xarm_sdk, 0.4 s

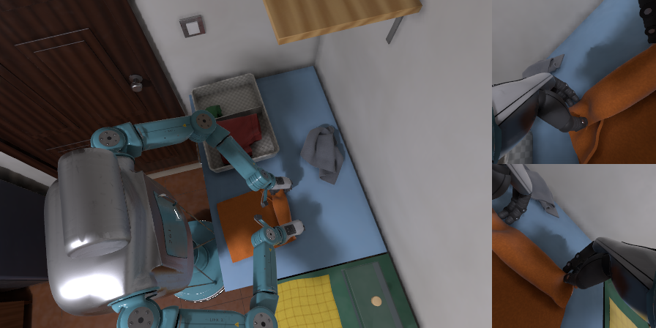R 525 -108 849, 13 0 -99, 99 0 13, 0, tips 15 35 125, 26 47 125, 4 52 126. L 533 68 819, -9 0 -100, -100 0 9, 37, tips 15 -20 124, 21 -72 126, 4 -72 125. Base. Camera 367 -256 2044, 5 37 -93, 95 -32 -7
right.set_servo_cartesian([524.8, -108.1, 848.5, 172.8, -0.1, 90.1])
right.set_gripper_position(0)
right.move_thumb(15.4, 35.1, 124.9)
right.move_index(26.2, 47.1, 124.7)
right.move_middle(4.4, 51.7, 126.4)
left.set_servo_cartesian([532.8, 68.1, 819.2, 174.8, -0.1, -89.9])
left.set_gripper_position(327)
left.move_thumb(15.1, -20.3, 124.5)
left.move_index(21.0, -72.2, 125.7)
left.move_middle(3.9, -72.2, 125.3)
base.move(0.0, 0.0, 0.0)

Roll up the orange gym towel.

right.move_thumb(17.2, 58.1, 115.9)
right.move_index(19.4, 36.2, 119.0)
right.move_middle(4.6, 43.1, 121.5)
left.set_servo_cartesian([527.8, 68.6, 817.5, 174.8, 0.0, -89.9])
left.set_gripper_position(191)
left.move_thumb(15.3, -27.8, 124.5)
left.move_index(21.0, -62.5, 125.7)
left.move_middle(3.9, -64.0, 125.2)
base.move(0.2, 0.0, 0.0)
